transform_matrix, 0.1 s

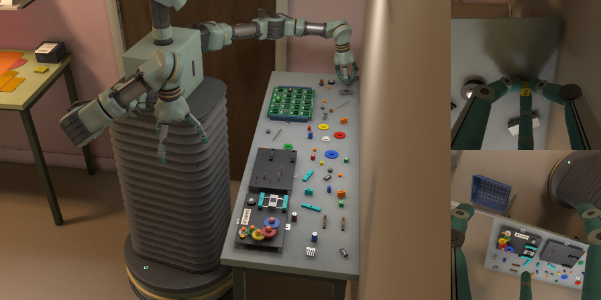R 285 -443 321, 0 0 -100, 0 100 0, 142, tips 0 -82 147, 71 41 147, -71 41 147. L 573 608 20, 20 4 -98, 75 64 18, 11, tips 0 13 146, 11 -7 146, -13 -7 146. Base. Camera 905 -1489 1164, -33 74 -59, 92 38 -4
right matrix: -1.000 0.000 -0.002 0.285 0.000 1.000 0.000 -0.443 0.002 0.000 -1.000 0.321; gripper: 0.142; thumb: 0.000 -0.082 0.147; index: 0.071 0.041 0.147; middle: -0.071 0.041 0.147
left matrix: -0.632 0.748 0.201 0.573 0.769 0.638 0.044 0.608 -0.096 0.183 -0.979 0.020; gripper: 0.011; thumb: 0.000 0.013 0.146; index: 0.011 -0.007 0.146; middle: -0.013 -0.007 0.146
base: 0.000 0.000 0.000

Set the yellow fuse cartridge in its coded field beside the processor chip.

right matrix: -1.000 0.000 -0.004 0.285 0.000 1.000 0.000 -0.443 0.004 0.000 -1.000 0.321
left matrix: -0.632 0.748 0.202 0.574 0.769 0.638 0.044 0.608 -0.096 0.183 -0.978 0.028; gripper: 0.000; thumb: 0.000 0.008 0.144; index: 0.004 -0.002 0.143; middle: -0.006 -0.003 0.143
base: 0.000 0.000 -0.001
